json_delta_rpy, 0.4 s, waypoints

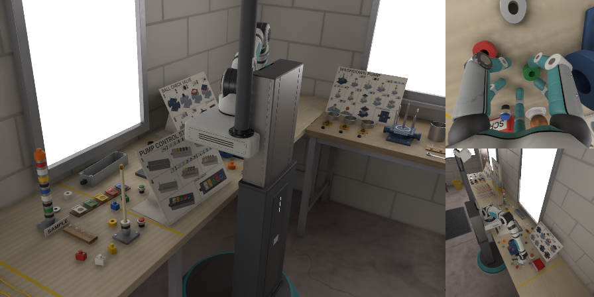R 214 -521 800, 0 12 -99, 96 29 4, 59, tips 0 -37 146, 35 -11 147, 22 30 147, -22 30 147, -35 -11 147. Base. Camera -692 1415 1744, 45 -78 -43, -86 -51 4

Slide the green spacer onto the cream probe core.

{"arm": {"position": {"x": 0.4, "y": 18.9, "z": -6.0}, "rotation": {"roll": -6.5, "pitch": 0.2, "yaw": -0.1}, "grip": 0.29, "thumb": {"thumb_x": 0.0, "thumb_y": 5.0, "thumb_z": 0.0}, "index": {"index_x": -7.1, "index_y": 2.3, "index_z": 0.0}, "middle": {"middle_x": -4.0, "middle_y": -5.0, "middle_z": 0.0}, "ring": {"ring_x": 3.1, "ring_y": -5.1, "ring_z": 0.0}, "little": {"little_x": 5.0, "little_y": 2.0, "little_z": 0.0}}, "base": {"forward": -0.6, "left": 0.4, "turn_left": 0.0}}
